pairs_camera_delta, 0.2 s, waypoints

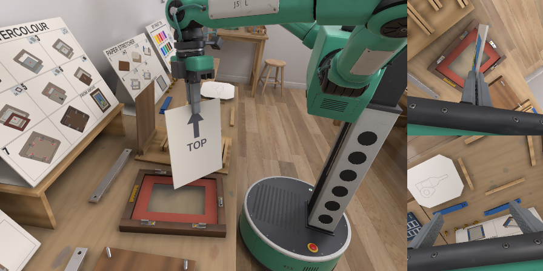R 28 -417 1042, -7 84 54, -33 49 -81, 110. L -22 -67 587, 6 92 39, 59 28 -76, 2. Base. Camera 1316, 7 -84 -54

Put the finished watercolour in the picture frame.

R: position x=+0 y=+0 z=+0 rotation rx=+0.0 ry=+0.0 rz=+0.1 | L: position x=-11 y=+36 z=-30 rotation rx=-0.1 ry=-22.7 rz=-16.6 grip=-1 | base forward=+0 left=-1 turn_left=+0.0
